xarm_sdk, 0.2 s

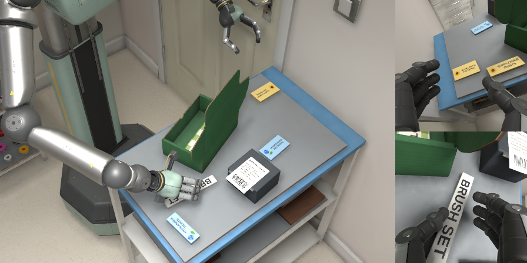R 593 -164 841, 20 65 -73, 94 10 34, 36, tips 0 -28 145, 23 26 147, 0 26 147, -23 26 147. L 402 364 947, 83 -23 -50, -45 -82 -37, 66, tips 0 43 145, 23 -41 147, 0 -41 147, -23 -41 147. Base. Camera 1158 -767 2137, -41 47 -78, 76 65 0
right.set_servo_cartesian([592.6, -163.7, 841.1, 155.3, -36.1, 111.2])
right.set_gripper_position(245)
right.move_thumb(0.0, -28.0, 145.1)
right.move_index(23.0, 26.3, 146.6)
right.move_middle(0.0, 26.1, 147.1)
right.move_ring(-23.0, 26.5, 146.8)
left.set_servo_cartesian([401.6, 364.3, 947.4, -144.0, -51.6, -58.3])
left.set_gripper_position(442)
left.move_thumb(0.0, 42.6, 144.8)
left.move_index(23.0, -40.8, 146.6)
left.move_middle(0.0, -40.8, 146.6)
left.move_ring(-23.0, -40.8, 146.6)
base.move(0.0, 0.0, 0.0)

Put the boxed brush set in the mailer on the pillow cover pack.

right.set_servo_cartesian([589.8, -156.9, 840.3, 156.4, -34.9, 110.6])
right.set_gripper_position(243)
right.move_thumb(0.0, -27.7, 145.0)
right.move_index(23.0, 26.0, 146.5)
right.move_middle(0.0, 26.2, 147.1)
right.move_ring(-23.0, 26.3, 146.7)
left.set_servo_cartesian([401.7, 364.5, 947.3, -144.1, -51.6, -58.3])
left.set_gripper_position(447)
left.move_thumb(0.0, 42.0, 145.0)
left.move_index(23.0, -41.1, 146.7)
left.move_middle(0.0, -41.1, 146.7)
left.move_ring(-23.0, -41.1, 146.7)
